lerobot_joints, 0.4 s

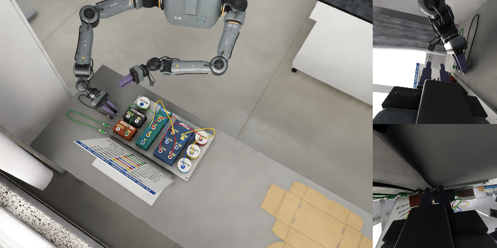R joints 94 58 -121 69 -17 50 -116, 633 -353 779, 32 76 -57, -92 39 1, 21. L joints 63 -4 -93 85 27 -39 -35, 531 -308 905, 72 -70 0, 0 0 -100, 20. Torso joints 217. Base. Camera 1344 82 2249, -42 -2 -91, -13 99 4
{"right_j1.pos": 94.3, "right_j2.pos": 57.5, "right_j3.pos": -120.9, "right_j4.pos": 68.5, "right_j5.pos": -16.5, "right_j6.pos": 50.4, "right_j7.pos": -116.2, "right_grip.pos": 22, "left_j1.pos": 63.3, "left_j2.pos": -4.1, "left_j3.pos": -92.7, "left_j4.pos": 84.6, "left_j5.pos": 26.7, "left_j6.pos": -38.8, "left_j7.pos": -34.7, "left_grip.pos": 21, "t1.pos": 216.9, "forward.pos": 0.0, "left.pos": 0.0, "turn_left.pos": 0.0}

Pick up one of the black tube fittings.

{"right_j1.pos": 94.3, "right_j2.pos": 57.6, "right_j3.pos": -120.9, "right_j4.pos": 68.5, "right_j5.pos": -16.6, "right_j6.pos": 50.4, "right_j7.pos": -116.2, "right_grip.pos": 0, "left_j1.pos": 63.3, "left_j2.pos": -4.1, "left_j3.pos": -92.7, "left_j4.pos": 84.6, "left_j5.pos": 26.7, "left_j6.pos": -38.8, "left_j7.pos": -34.7, "left_grip.pos": 21, "t1.pos": 216.9, "forward.pos": 0.0, "left.pos": 0.0, "turn_left.pos": 0.0}
